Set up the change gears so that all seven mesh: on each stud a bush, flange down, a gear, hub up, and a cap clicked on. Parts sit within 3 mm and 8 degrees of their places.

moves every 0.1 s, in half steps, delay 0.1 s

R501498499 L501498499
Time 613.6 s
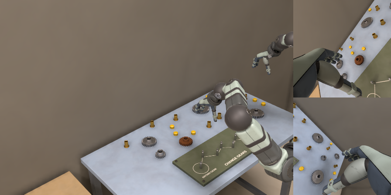C531 R630710661500600501447500585081t513490603i518589604m503590605r489590602e701675612 L555733600500600500553500415080t513510603i518411604m503411605r489410602e568677510

R501494499 L501492499
R503480497e497482500 L501480499e500482503
R503462497e499464501 L503462497e500464503
R503450497e497454500 L503450497e500454503
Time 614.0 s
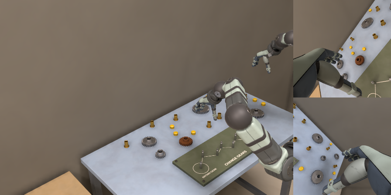C531 R630708661500600500447500585081t513490603i518589604m503590605r489590602e700674611 L554731600500600500553499415080t513510603i518411604m503411605r489410602e568676510

R504448498e493456499 L503446497e502454504
R503452500e494458500 L501452499e502456504
R501462499e499460504 L503462500e497458506
R501480499e502474507 Le495472506
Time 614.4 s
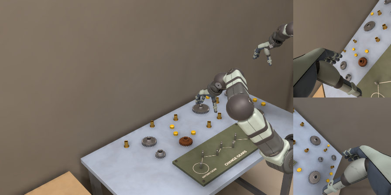C531 R630697661500600500447500585081t513490603i518589604m503590605r489590602e700664611 L555720599500600500553500415080t513510603i518411604m503411605r489410602e568666510

L501494499
hold
hold
hold
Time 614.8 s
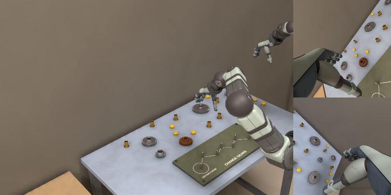C531 R630696662500600500447500585081t513490603i518589604m503590605r489590602e701661612 L554719600500600500553499415080t513510603i518411604m503411605r489410602e568662510

hold
B505501502
B514502506
B526504512
B536506516
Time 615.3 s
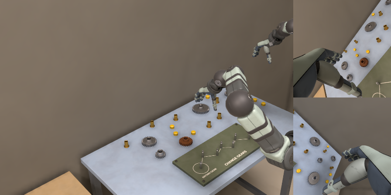C531 R629695662500600501446499584081t513490603i518589604m503590605r489590602e698661614 L553718600500600500554500416080t513510603i518411604m503411605r489410602e566662511

B544508520
B548508522
B550508522
B547508521
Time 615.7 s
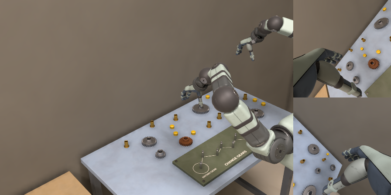C531 R608696674500600500442500581081t513490603i518589604m503590605r489590602e681661628 L537719608500600499559499419080t513510603i518411604m503411605r489410602e555662519

B542507519
R507496493 B533506515
B523504510
B511502505
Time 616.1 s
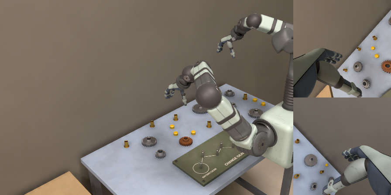C531 R588696684500600500438500578081t513490603i518589604m503590605r489590602e664661642 L520719614501600499563499422080t513510603i518411604m503411605r489410602e544662525

hold
hold
hold
hold
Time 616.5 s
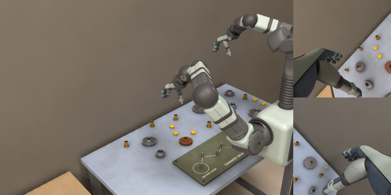C531 R585696684500600501437500578081t513490603i518589604m503590605r489590602e662661644 L518719613500600500564500423080t513510603i518411604m503411605r489410602e542662526

hold
hold
hold
hold
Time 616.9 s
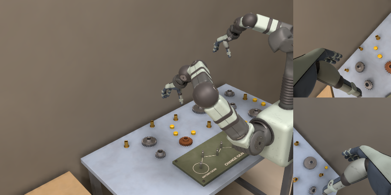C531 R585696685500600500437500578081t513490603i518589604m503590605r489590602e661661644 L517719614501600499564499423080t513510603i518411604m503411605r489410602e542662527

hold
hold
hold
Lr500504501
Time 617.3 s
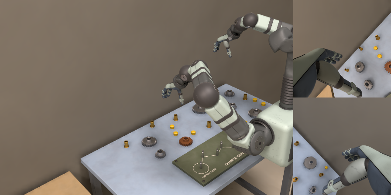C531 R585696685500600501437500578081t513490603i518589604m503590605r489590602e661661644 L518719614500600500564500423080t513510603i518411604m503411605r489410602e542662527

Li501500500m501500500r500524499
Li502500500r501551481
Lm502500500r502551460
Lr503531456
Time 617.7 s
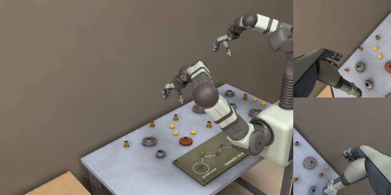C531 R585696685500600500437500578081t513490603i518589604m503590605r489590602e661661644 L518719614500600500564499423080t513510603i519411604m504411605r488436601e542662527

hold
Lr500499490
Lr500499496
L503504500t500497501i500505501m500503500r500500498
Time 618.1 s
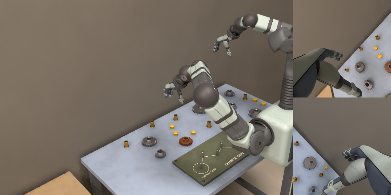C531 R585696685500600500437500578081t513490603i518589604m503590605r489590602e661661644 L518719614500600500564499423080t513511603i520411604m505411605r491466557e542662527

L504514498500504500500t500494501i500509501m500506500
L507528501500508500500t500491501i500511501m500509500e473522503
L510544507500512500500t500490500i500511500m500511500e464530508
L518558516500516500500t500489500i500511500m500511500
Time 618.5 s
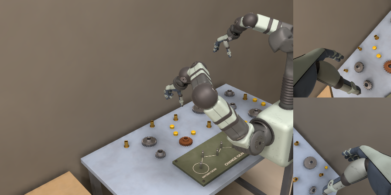C531 R585696685500600500437500578081t513490603i518589604m503590605r489590602e661661644 L518722614500600500561500421074t513505604i520420605m505416605r492466556e540664527

L533568532500520500500t500489500i500511500m500511500
L549572544500524500500t500489500i500511500m500511500
L563568556500526500500t500489500i500504500m500511500
L569562564501528501500t500496500i500504500m500505500
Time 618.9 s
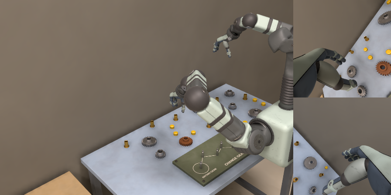C531 R585696685500600501437500578081t513490603i518589604m503590605r489590602e661661644 L524736620500600499550499413048t513492604i520433606m505430605r492466555e534668533

L573556568503528500500t500497500m500504500
L575552570501528499500
L576550571500528500500t501485498i500508499m500508498r500500499
L575550570500528500500t500499500i500501500m500501500r500499500
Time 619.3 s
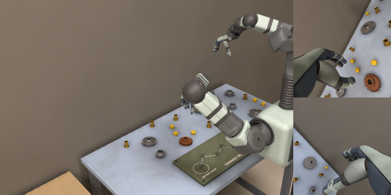C531 R585696685500600500437500578081t513490603i518589604m503590605r489590602e661661644 L539748635500600500532499405037t513487604i520437606m505436605r492466555e534670549

L575550570503528500500t499500500i500499500r500499500
L573552568503528500500t499505501r500500501
L570558566501528499500
L563564559500528500500
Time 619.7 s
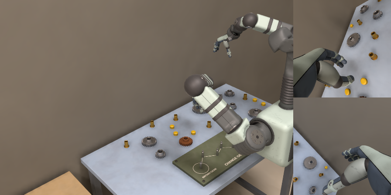C531 R585696685500600500437500578081t513490603i518589604m503590605r489590602e661661644 L554759650500600500512500401033t512483604i520438605m505438605r492466555e538675567

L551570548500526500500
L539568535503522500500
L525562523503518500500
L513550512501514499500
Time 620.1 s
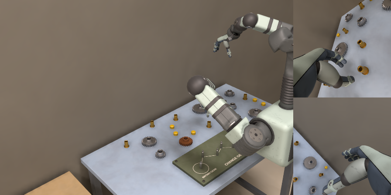C531 R585696685500600500437500578081t513490603i518589604m503590605r489590602e661661644 L565774662500600500493500400034t512484605i520437605m505438605r492466556e542685582

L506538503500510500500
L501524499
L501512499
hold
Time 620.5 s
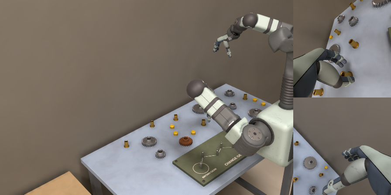C531 R585696685500600500437500578081t513490603i518589604m503590605r489590602e661661644 L566782663500600500485500401034t512484605i520437605m505438605r492466556e542691586

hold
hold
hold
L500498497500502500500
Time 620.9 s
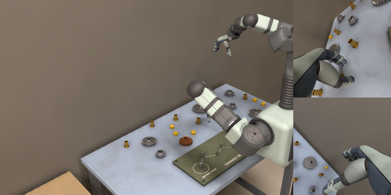C531 R585696685500600500437500578081t513490603i518589604m503590605r489590602e661661644 L567783664500600500485500401034t512484605i520437605m505438605r492466556e542692586

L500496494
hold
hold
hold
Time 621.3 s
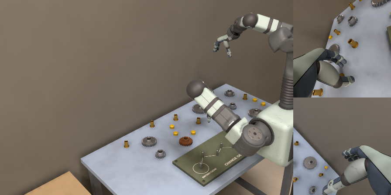C531 R585696685500600500437500578081t513490603i518589604m503590605r489590602e661661644 L566783663500600500484500401034t512484605i520437605m505438605r492466556e542691586

L496498502500502500500
L489496506500506500500
L480494514500512500500
L471492520501516499500
L465492527501520499500
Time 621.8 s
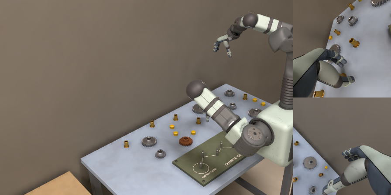C531 R585696685500600500437500578081t513490603i518589604m503590605r489590602e661661644 L564782665500600500480500402034t512484605i520437605m505438605r492466556e541692586

L459490531500524500500
L462494528500522500500
L470502521501520501500
L481508512501514501500
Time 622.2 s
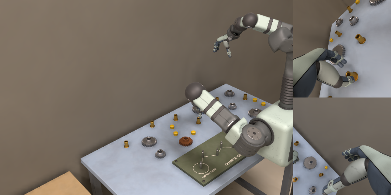C531 R585696685500600500437500578081t513490603i518589604m503590605r489590602e661661644 L556781671500600500465500406034t512484605i520437605m505438605r492466556e540696587

L490510505500508500500
L496506502500504500500
hold
hold
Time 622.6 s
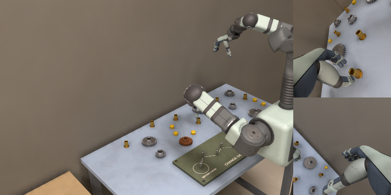C531 R585696685500600500437500578081t513490603i518589604m503590605r489590602e661661644 L553783673500600500458500409034t512484605i520437605m505438605r492466556e540700589

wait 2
Ri501500500r500493501
Rm501500500r500468497
Ri502500500m502500500r501447476
Rr502454458
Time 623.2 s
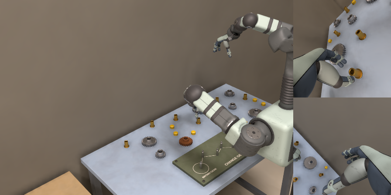C531 R585696685500600500437500578081t513490603i519589604m504590605r489570602e661661644 L553783673500600500458500409034t512484605i520437605m505438605r492466556e540700589

Rr502475461
Rr501494477
hold
Rr500500495
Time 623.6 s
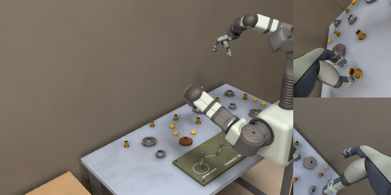C531 R585696685500600500437500578081t513489603i520589604m505590605r492533560e661661644 L553783673500600500458500409034t512484605i520437605m505438605r492466556e540700589

R500506497500498500500t500503501i500494501m500497500 L501508496t500494500i500504500m500504500
R503518497500496500500t500507501i500490501m500493500e507502504 L501524496t500493500i500505500m500505500
R506534500500492500500t500510501i500488501m500490500e519506512 L501532496t500493500i500505500m500505500
R507550504500488500500t500511500i500489500m500489500r500500499 L501528496t500494500i500505500m500505500
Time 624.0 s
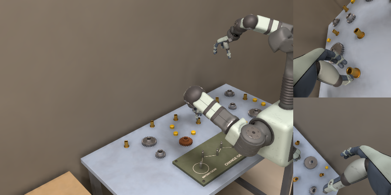C531 R585699685500600500435500576077t513494604i520581605m505585605r492533556e662661644 L553786673500600500458500409025t512479605i520441605m505441605r492466556e540701589

R515568511500484500500t500511500i500490500m500489500 L503518497t500495500i500505500m500505500
R525580520500480500500t500511500i500489500m500489500 L501510499t500495500i500505500m500505500
R537588531500476500500t500511500i500490500m500489500 L501504499t500494500i500506500m500505500
R548588540499474501500t500507500i500496500m500490500 L501502499501502499500t500499500i500504500m500505500
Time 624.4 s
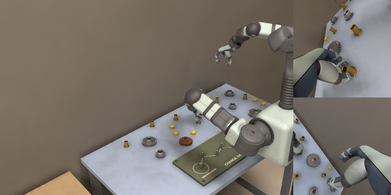C531 R589713689501600501426500567050t513507605i520568606m505572605r492533555e670666651 L553790673500600500458500409015t513474605i520446606m505447605r492466556e540704590

R556586548499474501500t500504500i500496500m500495500 Lt500495498i500502499m500501499r500500499
R562580553500474500500t500503500m500496500 L500500497500502500500t501490496i500503498m500502498r500500498
R564572557501472501500t500504500 L501500496500502500500t502485495i499504498m500504497r500500497
R567568560501472501500t500503500i500498500m500498500 L500498497500504500500i499505498
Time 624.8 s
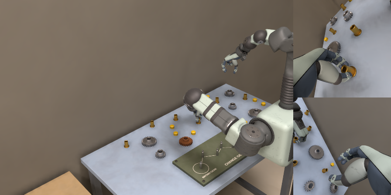C531 R600731700500600500414500552038t513513605i520563606m505564605r492533555e683678660 L553790673500600500457500410013t513473604i520447605m505447605r492466555e540704590

R569564561500474500500t500507499i500496499m500496499r500501498 L500492497t501488496r500500498
R570564560500474500500t499500500i500500499m500499500r500501500 L500484497i499506498r500500498
R568566559500474500500t499500500i500501500m500501500r500500501e515548519 L502474489500502500500t501489497r500500498
R567570557501474499500t500498500 L507466474500506500500
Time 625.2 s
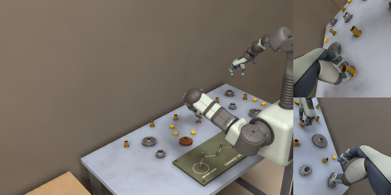C531 R614745713500600500406500534031t512517604i520561605m505561605r492534555e692688664 L553788673500600500455500411012t513472604i520447605m506447605r492466552e540704590

R562576553501474499500 L513462455500510500500r500500498e481466470
R555580547501472501500 L519464437500512500500
R548584540501474501500 L525470418500514500500
R537584531501476499500 L530474403500516500500r500499498
